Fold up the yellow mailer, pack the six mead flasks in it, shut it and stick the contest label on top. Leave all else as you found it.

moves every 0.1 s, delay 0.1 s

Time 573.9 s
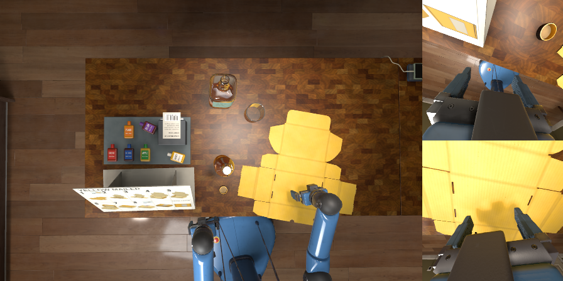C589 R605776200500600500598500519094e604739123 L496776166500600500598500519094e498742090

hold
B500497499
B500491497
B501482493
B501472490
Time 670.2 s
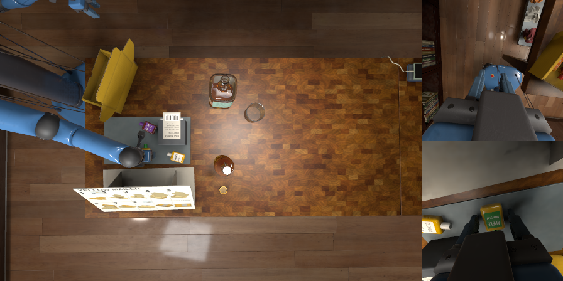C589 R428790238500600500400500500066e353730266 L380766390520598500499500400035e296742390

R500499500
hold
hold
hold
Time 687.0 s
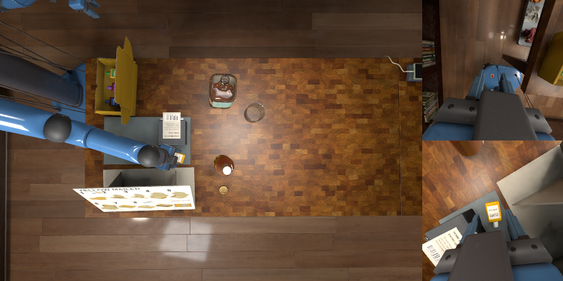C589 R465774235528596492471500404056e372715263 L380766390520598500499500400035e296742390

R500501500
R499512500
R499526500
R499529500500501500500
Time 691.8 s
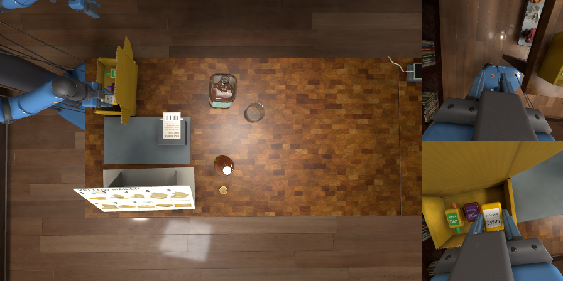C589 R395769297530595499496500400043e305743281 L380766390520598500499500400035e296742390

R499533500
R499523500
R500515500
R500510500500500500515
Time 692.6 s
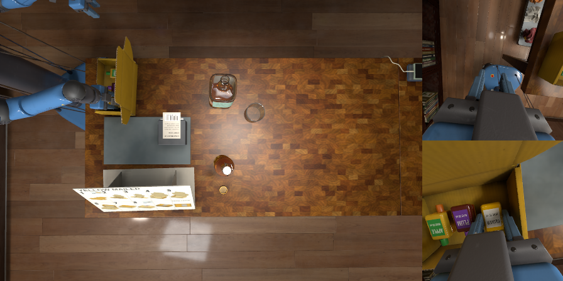C589 R395785297530595499496500400049e301743280 L380766390520598500499500400035e296742390

hold
hold
hold
R501481499500499500500 L516492495486488499495
R504463496500497502487 L532483490471475497500
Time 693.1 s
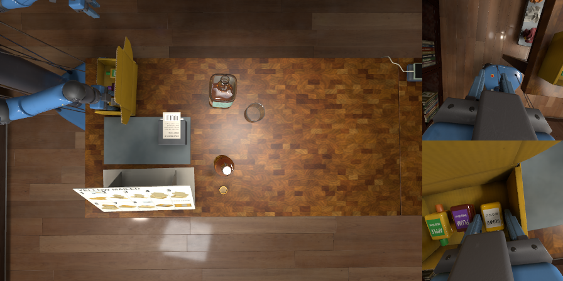C589 R395785297529596499496500400053e301743280 L381766390520598497502497400035e296742390

R513461488499489506500 L540479490465472500500
R520466481499482509500 L542478489463475504500
R516478485500486507500 L543476489461478509500
R508490493500493503500 L542474489460480514500
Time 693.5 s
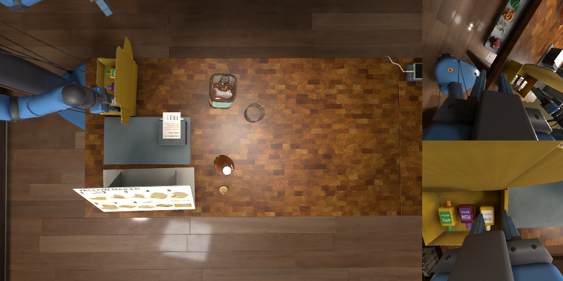C589 R401768291522598503514500401040e313743282 L399756385528585456540448425030e312743390

R502496497 L539473489461484519500
L536473489463488524500
L535473491464491529500
L535474492466494533500
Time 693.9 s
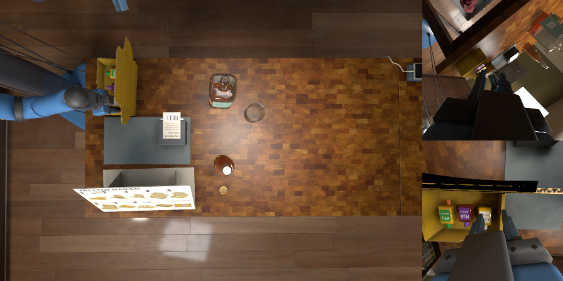C589 R402767290520598504518500402040e318743283 L417745381519555419573437475030e333740399

R501501500500500501500 L534476493470496533500
L530478494475497531500
L526481495478498529500
R498499500 L522483496481499526500
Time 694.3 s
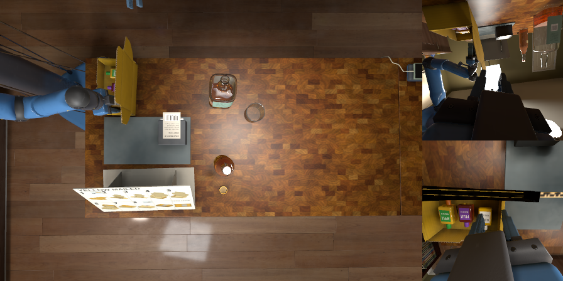C589 R402767290519598504518500402040e318743283 L431734378506520402597475500030e352731406

L517486497485500521500
L512490498490500516500
L506496499495500509500
hold
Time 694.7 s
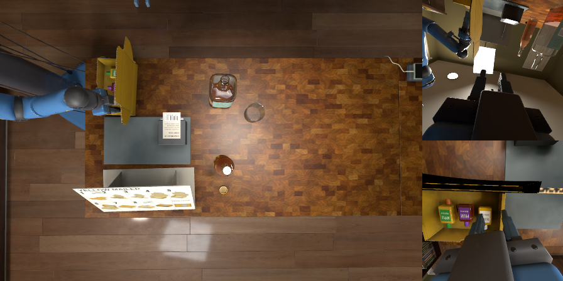C589 R401767290519598504518500402040e318743283 L438729377503501400600503503030e361725409

L500500500
hold
hold
hold
L499500500
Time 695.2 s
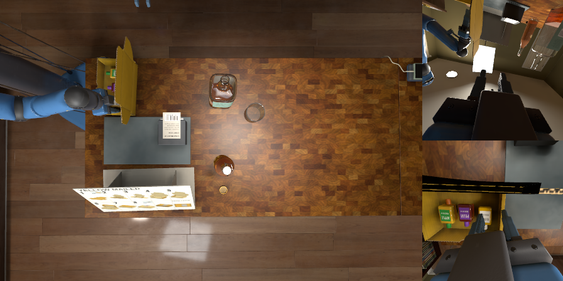C589 R401767290519598504518500402040e318743283 L438729377503500400600505503030e362725409

L499500499
hold
hold
hold
B499502496
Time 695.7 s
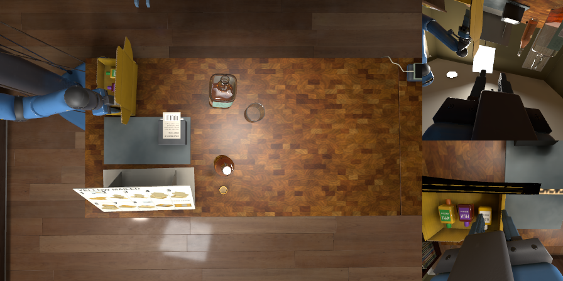C589 R402767290519598504518500402040e318743283 L438729377503500400600505503030e361725408

B496508485
B492515470
L498499502 B489522456
B486529445
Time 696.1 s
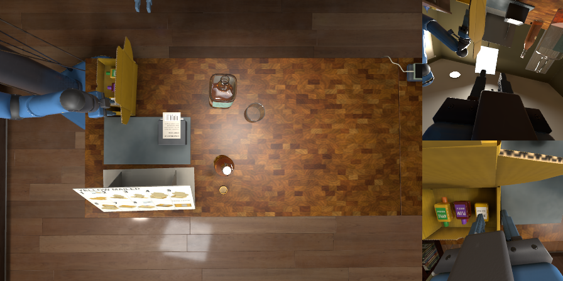C589 R396767287519598503511500401040e314743285 L439729371496500400600505496030e363725408

B484533438
B483535433
B483535433
B484533437
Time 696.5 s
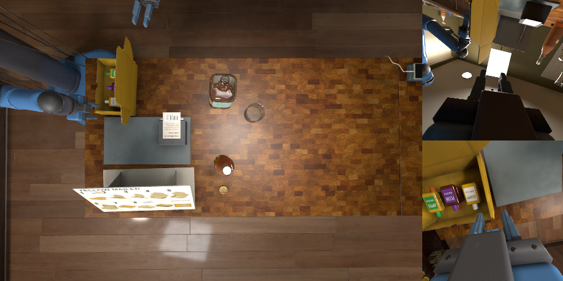C589 R378767283519598499492500400040e297743296 L435729357476500403597505477030e369725408

B487528445
B489522456
B492515469
B496507485
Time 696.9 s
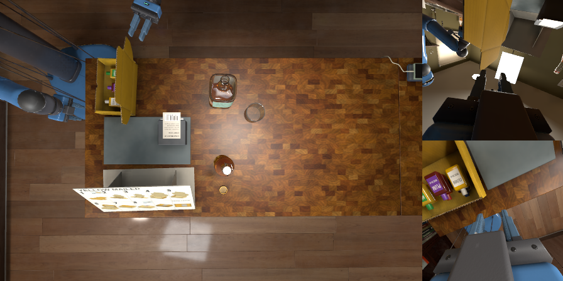C589 R364767282519598496477500403040e285743308 L432729347463500407593505463030e374725406

hold
R500501498500500500500
hold
hold
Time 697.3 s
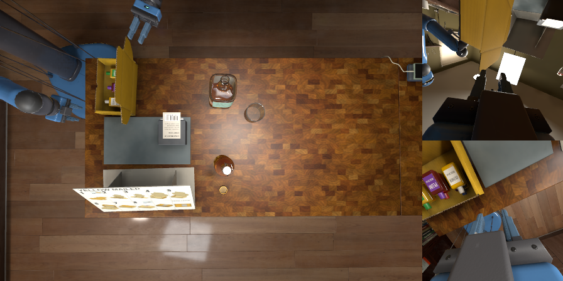C589 R362767281519598495475500403040e283743310 L432729344460500408592505460030e375725406

R500499501
hold
hold
hold
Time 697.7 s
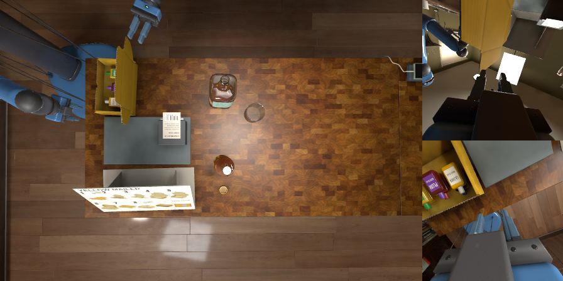C589 R362767282519598495475500403040e283743310 L431729345460500408592505460030e375725406

hold
R525492502499494499500
R550486504499488498500
R559494505500487499500
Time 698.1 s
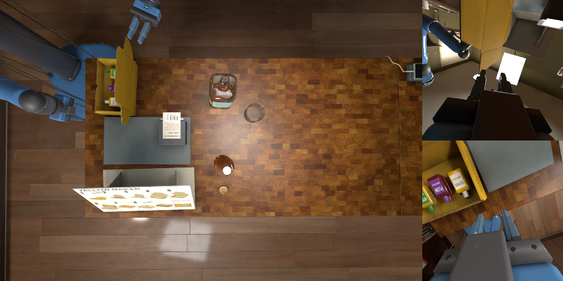C589 R370765282520598495481499402040e287742309 L431729345460500408592505460030e375725406

R556506506501489501500
R540512504501492501500
R522513502500495500500
R508508501
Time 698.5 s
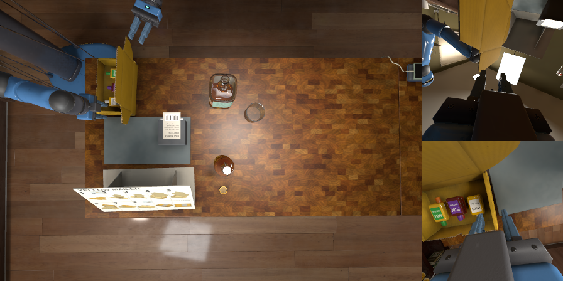C589 R391768284519598499496500400040e305737304 L432729345460500408592505460030e375725406

hold
hold
hold
R501511500
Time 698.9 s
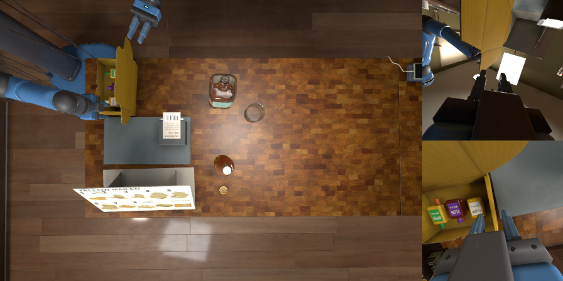C589 R391769285520598499497500400040e307737304 L431729345460500408592505460030e375725406

R501522500
R499525500
R499523500
R499514500
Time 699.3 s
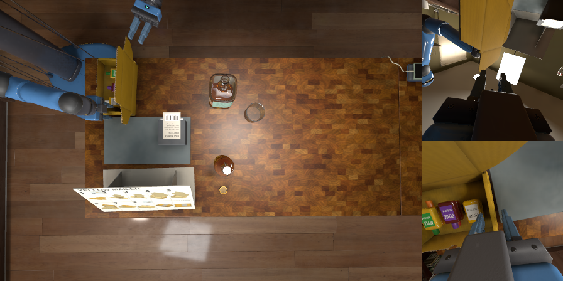C589 R392778285520598499497500400040e305738305 L432729345460500408592505460030e375725406

hold
hold
R500499500500500500468
hold
hold
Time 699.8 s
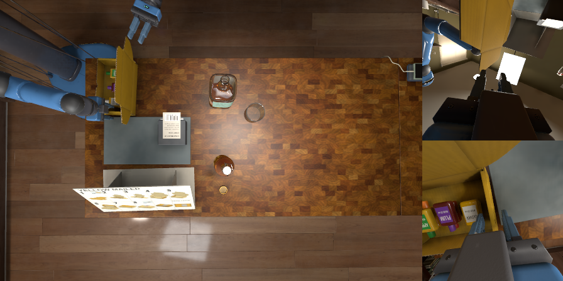C589 R392780285520598499497500400040e304738305 L432729345460500408592505460030e375725406

hold
hold
hold
R499500500500501500500
